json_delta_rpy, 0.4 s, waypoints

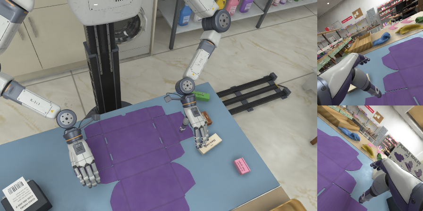R 530 -242 906, 36 3 -93, 93 7 36, 96, tips 15 -12 123, 21 106 124, 4 106 125, -13 107 122, -28 104 102. L 549 179 905, 35 -20 -91, -93 -15 -32, 96, tips 15 12 123, 21 -106 124, 4 -106 125, -13 -107 122, -28 -104 102. Base. Camera 916 -237 1856, -49 31 -81, 42 90 9

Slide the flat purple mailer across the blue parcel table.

{"right": {"position": {"x": -0.1, "y": -0.1, "z": -44.1}, "grip": 0.80, "thumb": {"thumb_x": 0.1, "thumb_y": 14.3, "thumb_z": 1.1}, "index": {"index_x": -0.1, "index_y": -14.2, "index_z": 1.2}, "middle": {"middle_x": 0.0, "middle_y": -15.1, "middle_z": 0.0}, "ring": {"ring_x": 0.1, "ring_y": -15.4, "ring_z": 0.1}, "little": {"little_x": 0.0, "little_y": -9.0, "little_z": 5.0}}, "left": {"position": {"x": -1.0, "y": 0.7, "z": -44.2}, "grip": 0.79, "thumb": {"thumb_x": 0.1, "thumb_y": -14.4, "thumb_z": 1.2}, "index": {"index_x": -0.1, "index_y": 14.2, "index_z": 1.2}, "middle": {"middle_x": 0.0, "middle_y": 15.1, "middle_z": 0.0}, "ring": {"ring_x": 0.1, "ring_y": 15.4, "ring_z": 0.1}, "little": {"little_x": 0.0, "little_y": 9.0, "little_z": 5.0}}, "base": {"forward": 0.0, "left": 0.3, "turn_left": 0.0}}
